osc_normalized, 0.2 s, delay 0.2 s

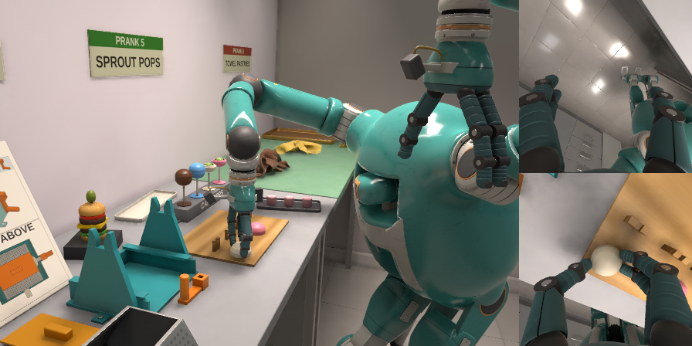R 480 -19 882, 0 0 -100, -8 -100 0, 38, tips 0 -28 145, 12 27 146, -12 27 146. L 345 398 1166, 0 0 -100, 0 -100 0, 126, tips 0 75 145, 12 -74 147, -12 -74 147. Base. Camera 758 812 1283, -35 -90 -26, -94 35 3

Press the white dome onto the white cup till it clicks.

[-0.027, -0.195, 0.106, 0.000, 0.000, 0.000, 0.64, 0.000, 0.000, 0.000, 0.000, 0.000, 0.000, 0.000, 0.000, 0.000, 0.000, 0.000, 0.000, 0.000, 0.000, 0.000, -1.00, 0.000, 0.000, 0.000, 0.000, 0.000, 0.000, 0.000, 0.000, 0.000, 0.000, 0.000, 0.000]
